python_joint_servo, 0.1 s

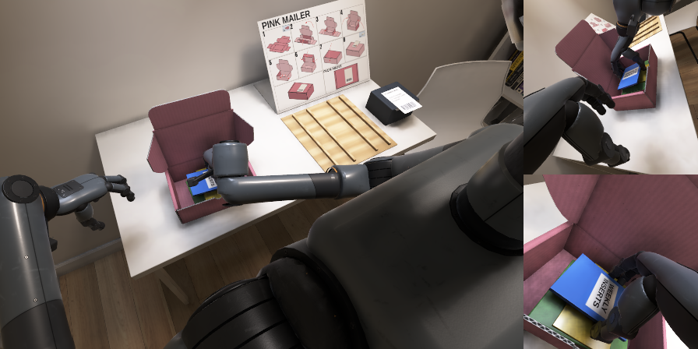R joints 32 3 -60 89 -6 -89 74, 516 111 836, 0 2 -100, 100 -9 0, 75, tips 17 3 124, 28 94 124, 6 95 124, -17 94 121. L joints -3 51 16 112 91 -84 -49, 477 364 936, 8 -13 -99, -47 87 -15, 65, tips 16 -6 123, 27 -88 125, 6 -88 124, -13 -40 66. Torso joints 660. Base. Camera 42 225 1501, 52 -28 -81, -48 -88 0
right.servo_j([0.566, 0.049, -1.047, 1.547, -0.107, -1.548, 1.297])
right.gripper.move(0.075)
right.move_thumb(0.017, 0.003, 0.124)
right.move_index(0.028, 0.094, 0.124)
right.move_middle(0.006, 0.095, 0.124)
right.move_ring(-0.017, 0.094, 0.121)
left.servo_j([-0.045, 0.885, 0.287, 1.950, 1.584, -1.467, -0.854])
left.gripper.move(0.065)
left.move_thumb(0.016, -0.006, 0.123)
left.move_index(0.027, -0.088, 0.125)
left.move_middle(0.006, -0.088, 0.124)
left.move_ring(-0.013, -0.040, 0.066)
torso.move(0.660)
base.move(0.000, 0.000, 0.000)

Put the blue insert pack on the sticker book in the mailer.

right.servo_j([0.566, 0.048, -1.045, 1.547, -0.105, -1.548, 1.296])
right.gripper.move(0.062)
right.move_thumb(0.017, 0.005, 0.124)
right.move_index(0.028, 0.093, 0.124)
right.move_middle(0.006, 0.094, 0.124)
left.gripper.move(0.066)
left.move_thumb(0.017, -0.006, 0.123)
left.move_ring(-0.013, -0.040, 0.067)
